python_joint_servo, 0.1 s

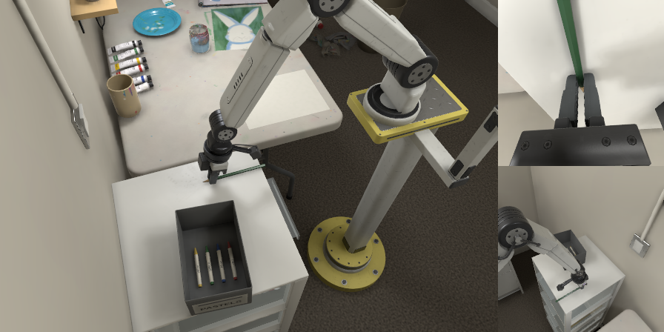R joints 3 45 107 2 17 -4, 581 -20 14, 21 0 -98, 0 100 0, 7. Camera 670 530 815, -19 -56 -81, -95 32 0
arm.servo_j([0.045, 0.777, 1.863, 0.027, 0.294, -0.072])
arm.gripper.move(0.007)

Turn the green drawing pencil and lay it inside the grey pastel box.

arm.servo_j([0.043, 0.737, 1.872, 0.029, 0.326, -0.084])
arm.gripper.move(0.000)
